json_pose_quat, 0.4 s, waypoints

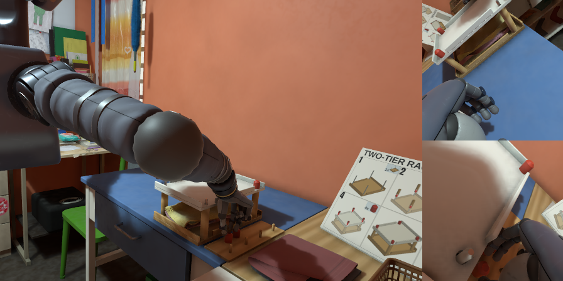R 466 -375 49, 0 0 -100, 99 13 0, 28, tips 15 25 124, 24 68 125, 6 69 125, -10 40 66, -21 39 60. L 555 144 97, 0 0 -100, -1 100 0, 36, tips 15 -22 124, 21 -72 125, 4 -72 125, -12 -73 122, -27 -74 109. Base. Camera -139 -875 432, 70 69 -18, 71 -70 7
{"right": {"position": [0.466, -0.375, 0.049], "rotation": [0.001, -0.659, -0.752, -0.001], "gripper": 0.028, "thumb": [0.015, 0.025, 0.124], "index": [0.024, 0.068, 0.125], "middle": [0.006, 0.069, 0.125], "ring": [-0.010, 0.040, 0.066], "little": [-0.021, 0.039, 0.060]}, "left": {"position": [0.555, 0.144, 0.097], "rotation": [0.001, -0.005, 1.000, -0.001], "gripper": 0.036, "thumb": [0.015, -0.022, 0.124], "index": [0.021, -0.072, 0.125], "middle": [0.004, -0.072, 0.125], "ring": [-0.012, -0.073, 0.122], "little": [-0.027, -0.074, 0.109]}, "base": [0.000, 0.000, 0.000]}

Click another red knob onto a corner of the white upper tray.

{"right": {"position": [0.465, -0.376, 0.031], "rotation": [0.000, -0.662, -0.749, -0.002], "index": [0.024, 0.069, 0.125], "middle": [0.006, 0.070, 0.125]}, "left": {"gripper": 0.035}}
